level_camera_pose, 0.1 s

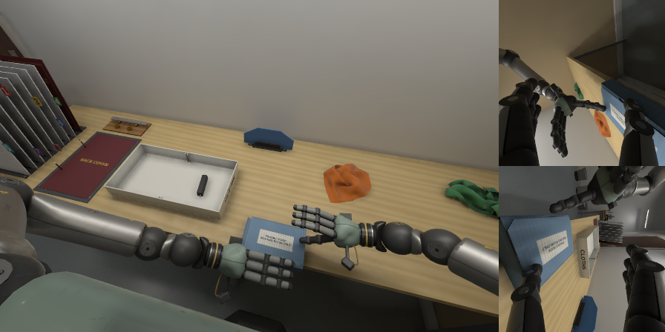R 151 578 262, -93 30 23, -29 -95 8, 126, tips 0 -73 146, 23 74 147, 0 74 147, -23 74 147. L 65 587 160, 95 30 -9, -24 88 40, 126, tips 0 76 145, 23 -74 147, 0 -74 146, -23 -74 147. Base. Camera 699, 0 75 66, 100 0 0
R538644315407530523471405508126t500500500i500500500m500500500r500500500 L516647290595530491476588540126t500500500i500500500m500500500r500500500 B500500500

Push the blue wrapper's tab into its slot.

R538643316407530523472404508126t500489494m500500501 L517647290595531491475588540126i500501500
